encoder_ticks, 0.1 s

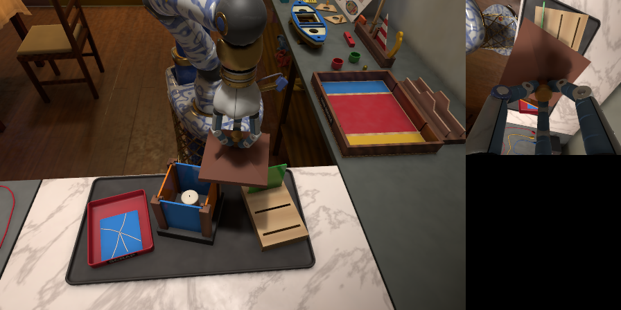R joints -117 -34 -98 75 -34 98 42, 494 -107 300, 1 0 -100, 87 -50 0, 12, tips 0 -16 146, 13 8 146, -10 6 146. Torso joints 487. Base. Camera 868 -285 737, -59 27 -76, 39 92 3
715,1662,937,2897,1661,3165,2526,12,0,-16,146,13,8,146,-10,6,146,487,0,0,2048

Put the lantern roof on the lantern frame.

773,1653,919,2895,1651,3157,2465,0,0,-2,139,-6,-3,134,9,-5,133,486,0,0,2048
